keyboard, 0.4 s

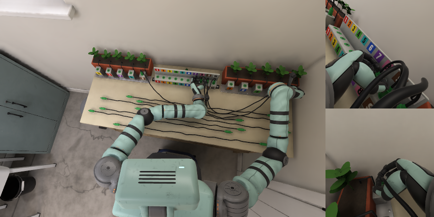R 589 836 333, 35 65 67, 81 15 -57, 0, tips 15 33 89, 17 41 91, 6 38 52. L 136 862 424, 61 13 78, 79 -5 -60, 11, tips 14 -23 90, 14 -55 91, 6 -37 62. Base. Camera 940, -10 96 28, 99 10 0

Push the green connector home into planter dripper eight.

R> a8 r8 s23
